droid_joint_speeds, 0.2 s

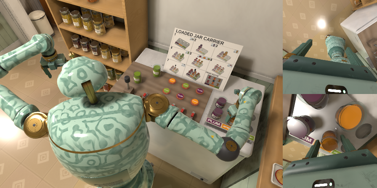R joints 110 137 -94 99 -134 114 -83, 88 -674 68, 0 0 -100, 14 -99 0, 68. L joints 128 51 -93 115 156 -123 108, 419 218 248, 0 0 -100, 0 -100 0, 110. Torso joints 271. Base. Camera -327 -144 968, 60 -5 -80, -15 -99 -4

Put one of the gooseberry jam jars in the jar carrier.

[-0.07, -0.01, 0.08, 0.01, 0.03, 0.04, -0.01, 0.39, 0.00, 0.00, 0.00, 0.00, 0.00, 0.00, 0.00, 0.00, 0.000, 0.000, 0.000, 0.00]
